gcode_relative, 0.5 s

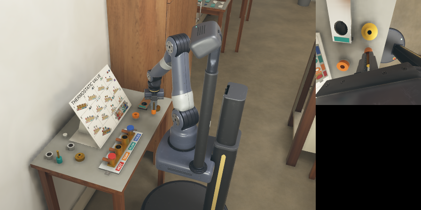R 295 -194 59, 0 0 -100, -92 -39 0, 9. Base. Camera -205 1280 1218, 25 -77 -59, -95 -32 3

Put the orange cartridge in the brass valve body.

G91 G1 X8.4 Y109.0 Z45.0 A0.0 B0.1 C20.9 S0.1
